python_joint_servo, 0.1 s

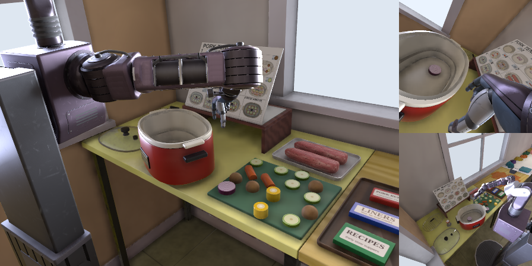R joints 100 69 -118 108 107 -37 -25, 453 -222 200, -6 5 -100, 61 79 0, 47, tips 13 -1 104, 13 80 106, 5 36 62, -9 34 55, -18 33 50. Torso joints 801. Base. Camera -389 -758 628, 73 54 -43, 56 -82 -8
arm.servo_j([1.750, 1.212, -2.066, 1.887, 1.873, -0.650, -0.436])
arm.gripper.move(0.047)
arm.move_thumb(0.013, -0.001, 0.104)
arm.move_index(0.013, 0.080, 0.106)
arm.move_middle(0.005, 0.036, 0.062)
arm.move_ring(-0.009, 0.034, 0.055)
arm.move_little(-0.018, 0.033, 0.050)
torso.move(0.801)
base.move(0.000, 0.000, 0.000)

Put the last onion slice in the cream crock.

arm.servo_j([1.633, 1.287, -2.028, 1.788, 2.032, -0.674, -0.702])
arm.gripper.move(0.046)
arm.move_thumb(0.013, -0.002, 0.104)
arm.move_little(-0.018, 0.033, 0.049)
